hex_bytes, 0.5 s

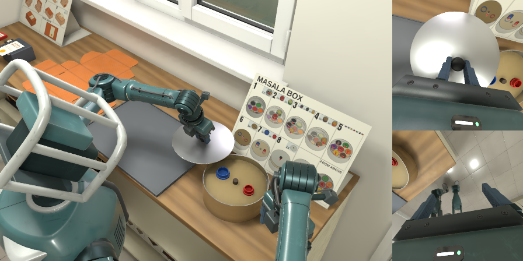R 183 745 439, 0 100 0, 43 0 -90, 110. L 22 903 921, 23 94 25, 74 0 -68, 29. Base. Camera 1035, 0 69 73, 100 0 0

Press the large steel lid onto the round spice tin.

800800800800800800000730DB57B97F08117F6FF1800800800
